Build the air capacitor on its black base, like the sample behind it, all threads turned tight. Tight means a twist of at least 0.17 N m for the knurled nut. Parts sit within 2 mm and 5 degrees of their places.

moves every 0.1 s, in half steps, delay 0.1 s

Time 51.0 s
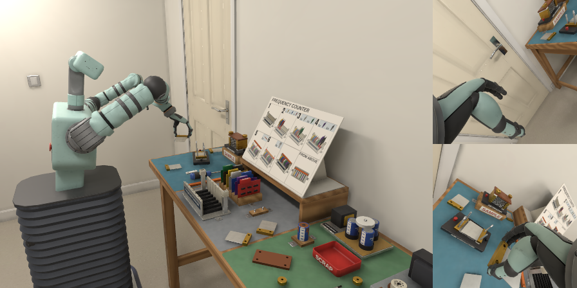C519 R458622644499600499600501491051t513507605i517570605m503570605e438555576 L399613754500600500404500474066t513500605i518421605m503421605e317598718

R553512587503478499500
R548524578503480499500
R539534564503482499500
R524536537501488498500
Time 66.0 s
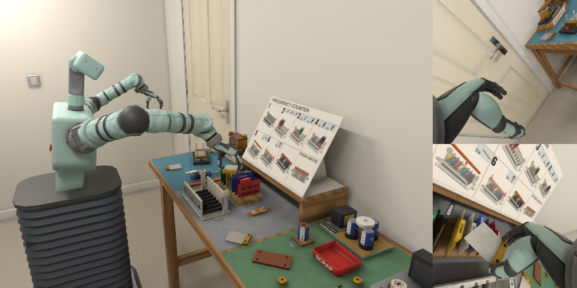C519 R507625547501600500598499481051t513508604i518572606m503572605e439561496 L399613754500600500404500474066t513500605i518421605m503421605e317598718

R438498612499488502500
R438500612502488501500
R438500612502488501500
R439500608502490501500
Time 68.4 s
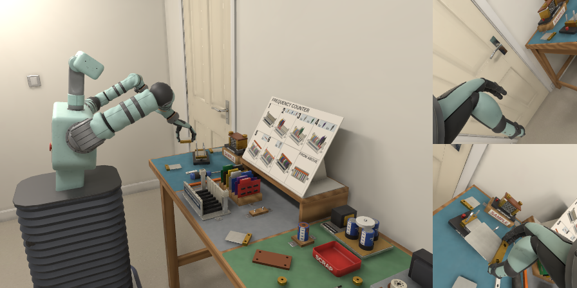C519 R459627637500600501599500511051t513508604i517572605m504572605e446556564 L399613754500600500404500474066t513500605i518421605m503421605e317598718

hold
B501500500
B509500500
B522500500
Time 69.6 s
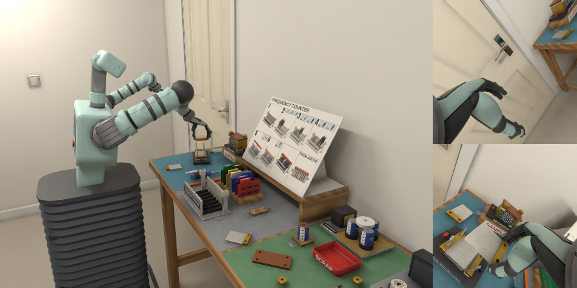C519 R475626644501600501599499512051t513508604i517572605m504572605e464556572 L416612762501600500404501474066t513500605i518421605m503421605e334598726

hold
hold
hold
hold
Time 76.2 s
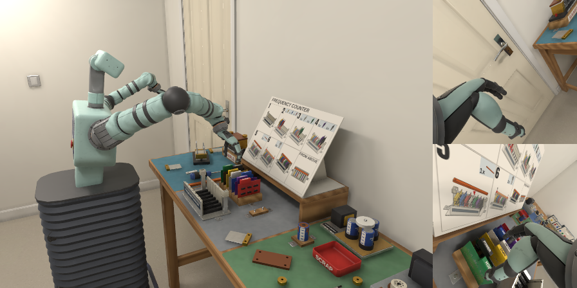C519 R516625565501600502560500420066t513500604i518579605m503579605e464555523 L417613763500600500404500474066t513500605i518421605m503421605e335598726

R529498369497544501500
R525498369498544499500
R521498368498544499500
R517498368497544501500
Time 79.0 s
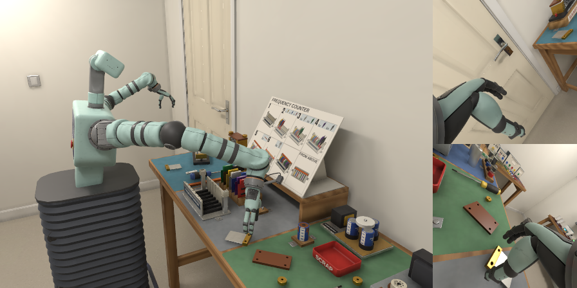C519 R526647479500600500464500407066t513500604i518579605m503579605e463578505 L417613762500600500404500474066t513500605i518421605m503421605e335598726

R478500491
R487498496
R495498497
hold
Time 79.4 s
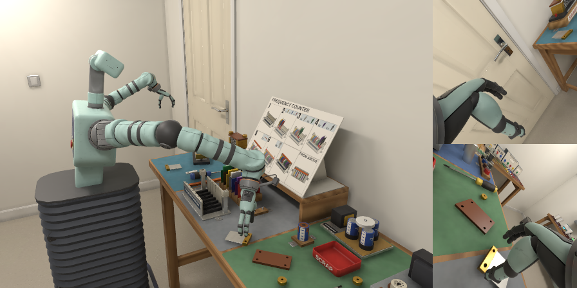C519 R523648478500600500463500407066t513500604i518579605m503579605e462577503 L417613762500600500404500474066t513500605i518421605m503421605e335598726

hold
R498518499
R498538499
R498544499500502500500
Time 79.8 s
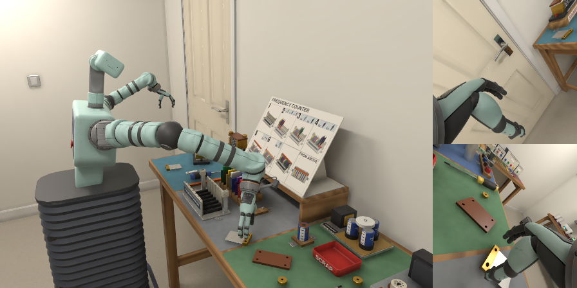C519 R523652478500600500463500407066t513500604i518579605m503579605e463580504 L417613762500600500404500474066t513500605i518421605m503421605e335598726

R497540501
R498522499
hold
R496496500
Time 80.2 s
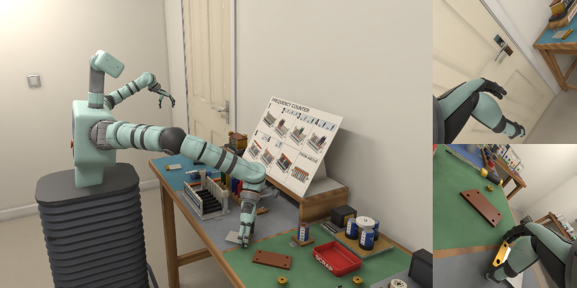C519 R523658478500600500462500407066t513500604i518579605m503579605e464583505 L417613762500600500404500474066t513500605i518421605m503421605e335598726

R496496500
hold
Rt500503500i500498500m500497500
Rt500505500i500495500m500495500
Rt500505500
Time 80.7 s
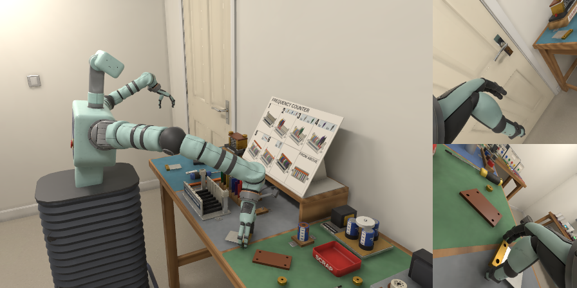C519 R523658478500600500463500407062t513502604i518577605m503576605e464583505 L417613762500600500404500474066t513500605i518421605m503421605e335598726

Rt500505500i500495500m500495500
Rt500505500i500495500m500495500
Rt500505500i500495500m500495500
Rt500501500i499500500m501500500
Rt500508500i500496500m500498499
Rt500516499i500491500m500496499
Rt501521498i500488499m500493499
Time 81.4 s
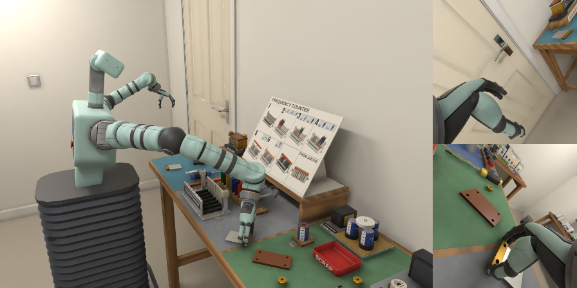C519 R523658478500600500463500407052t513507605i518572605m503572605e464583505 L417613762500600500404500474066t513500605i518421605m503421605e335598726

hold
Ri499487499m500492499
Rt501520497
hold
hold
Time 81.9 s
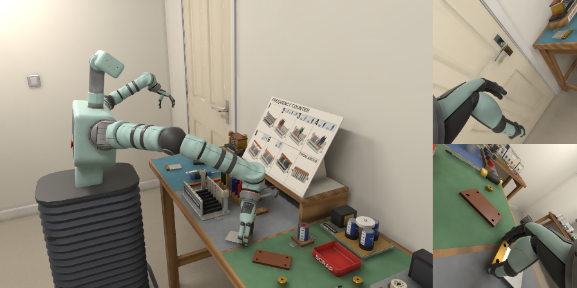C519 R523658478500600500463500407051t513508605i517571605m503571605e464583505 L417613762500600500404500474066t513500605i518421605m503421605e335598726

R498470499
R498440499
R496408504500498500500
R492384516500496500500
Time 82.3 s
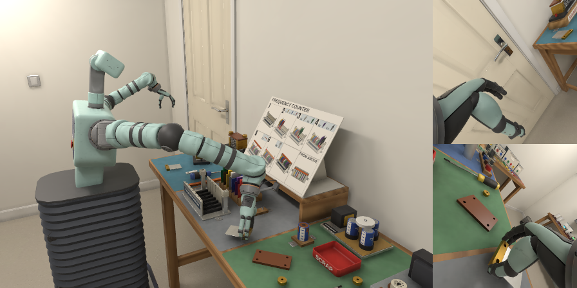C519 R523647478500600500463500407051t513508604i517571605m503571605e461576503 L417613762500600500404500474066t513500605i518421605m503421605e335598726

R486386542500488500500
R479402570500478500500
R472434596500470500500
R469464616502464501500
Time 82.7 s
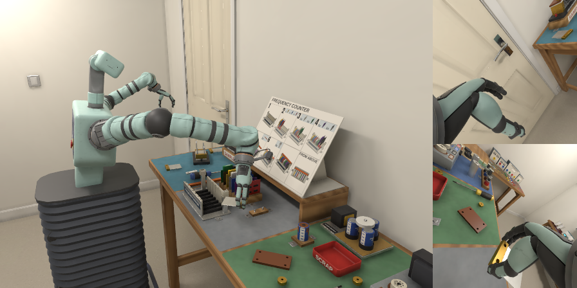C519 R519626492501600500478500402051t513508604i517571605m503571605e453564498 L417613762500600500404500474066t513500605i518421605m503421605e335598726

R468486623501462503500
R465496623501460503500
R464498625502460501500
R466498626502462501500
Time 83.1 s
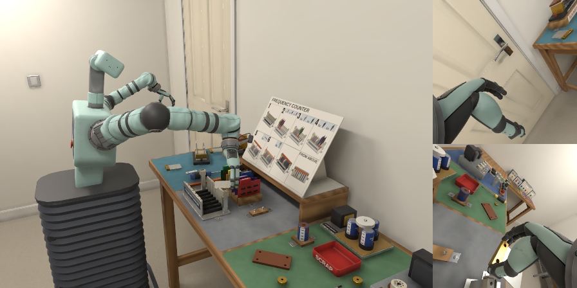C519 R512625520501600500508500400051t513508604i517571605m503571605e453561499 L417613762500600500404500474066t513500605i518421605m503421605e335598726

R466498626502460501500
R463498627502460501500
R464498625502460501500
R466498626501460503500
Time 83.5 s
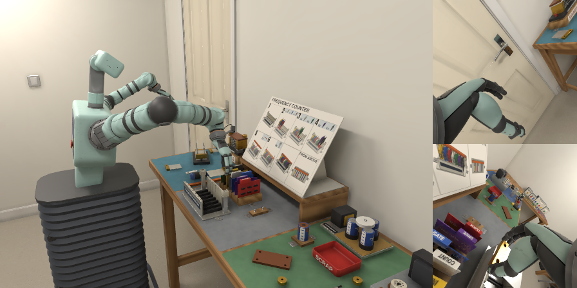C519 R505625547501600500536500407051t513508604i517571605m503571605e459558509 L417613762500600500404500474066t513500605i518421605m503421605e335598726

R466500626501460503500
R464500625502460501500
R464500625502460501500
R464500625502460501500
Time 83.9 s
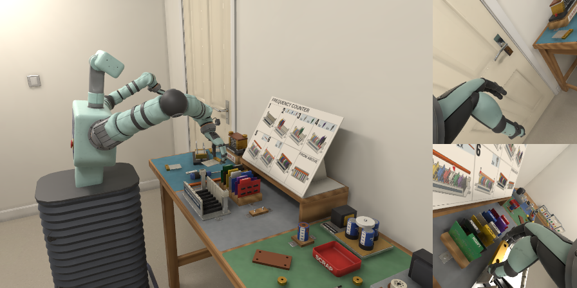C519 R498625574500600499562499422051t513508604i517571605m503571605e465555526 L417613763500600500404500474066t513500605i518421605m503421605e335598726

R464500625502460501500
R464500625502460501500
R464500625502460501500
R464498625504460502500
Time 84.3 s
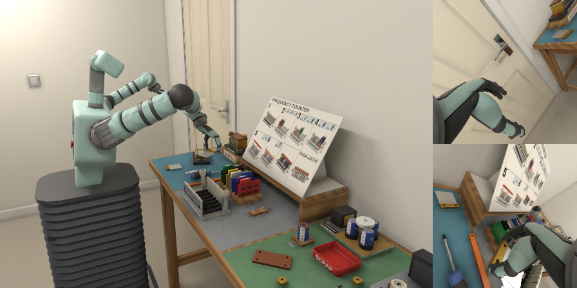C519 R491625602500600499583499444051t513508604i517571605m503571605e468555546 L417613763500600500404500474066t513500605i518421605m503421605e335598726

R464498625504460502500
R464500625502460501500
R464500625502460501500
R464500625502458501500
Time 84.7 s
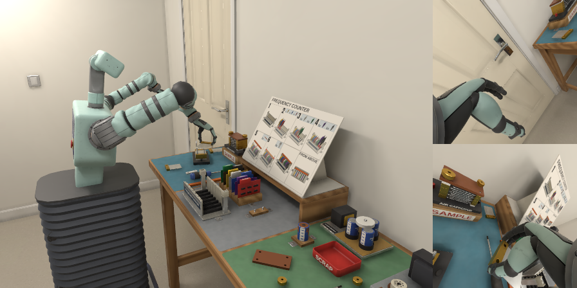C519 R484625630500600499595500470051t513508604i517571605m503571605e466556566 L417613763500600500404500474066t513500605i518421605m503421605e335598726

R463500623502458501500
R463500623502460501500
R464506621502462501500t500520498i500487499
R469518607504464500500
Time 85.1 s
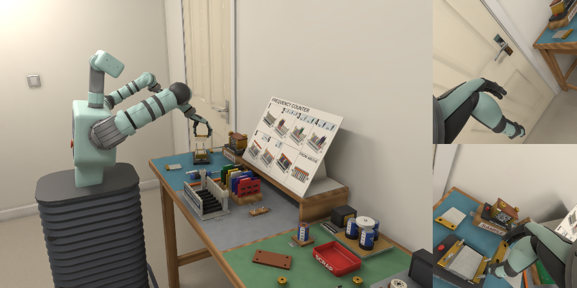C519 R477626657500600498600500499051t513508604i517571605m503571605e459561585 L417613763500600500404500474066t513500605i518421605m503421605e335598726

R479532570504476500500
R489540530502490501500
R495528506502496501500
hold
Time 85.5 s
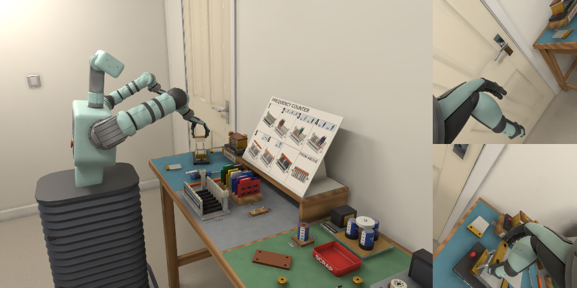C519 R474633667500600499599501511051t512508605i518571605m503571605e457567592 L417613763500600500404500474066t513500605i518421605m503421605e335598726

hold
hold
R498498499
R500500500498500499500
